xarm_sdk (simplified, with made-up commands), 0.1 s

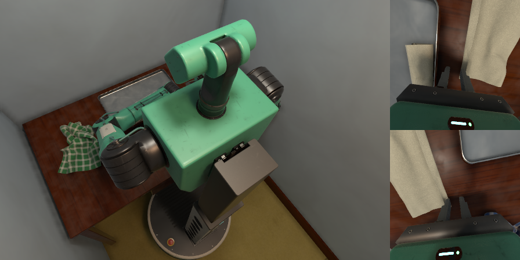R 455 -337 832, 0 0 -100, 100 -1 0, 22. L 439 -127 830, 0 -1 -100, -100 1 0, 26. Base. Camera -197 282 1996, 36 -34 -87, -57 -82 9
right.set_servo_cartesian([454.7, -337.2, 831.7, 179.7, 0.1, 89.5])
right.set_gripper_position(172)
left.set_servo_cartesian([438.7, -126.8, 829.7, -179.9, -0.5, -90.7])
left.set_gripper_position(204)
base.move(0.0, 0.0, 0.0)

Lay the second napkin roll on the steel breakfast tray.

right.set_servo_cartesian([455.1, -336.8, 838.5, 179.3, -0.1, 89.7])
left.set_servo_cartesian([439.4, -126.6, 837.8, -179.9, -0.5, -90.7])
left.set_gripper_position(219)
